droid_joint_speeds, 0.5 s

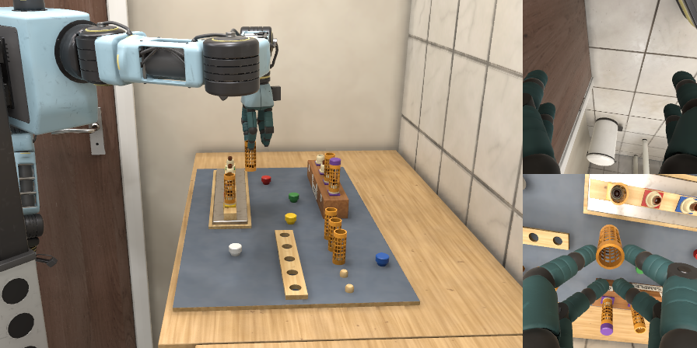R joints 93 82 -92 123 90 -91 -14, 387 -329 1100, 0 -1 -100, 58 82 -1, 21, tips 19 -18 131, 19 19 131, -19 10 128, -19 -9 128. L joints 23 32 -128 63 -156 38 -31, 73 337 585, -11 29 -95, -68 -72 -14, 112, tips 19 66 131, 19 -66 131, -19 -66 131, -19 66 131. Torso joints 827. Base. Camera -516 -1171 1463, 69 64 -34, 68 -74 0

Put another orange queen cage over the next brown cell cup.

[-0.08, -0.41, -0.19, -0.05, -0.15, 0.24, 0.10, 0.95, 0.000, 0.009, -0.004, 0.000, -0.011, -0.006, 0.000, -0.011, -0.004, 0.000, 0.012, -0.004, 0.00, 0.00, 0.00, 0.00, -0.01, 0.00, 0.01, 0.00, 0.000, 0.000, 0.000, 0.000, 0.000, 0.000, 0.000, 0.000, 0.000, 0.000, 0.000, 0.000, 0.000, 0.000, 0.000, 0.000]
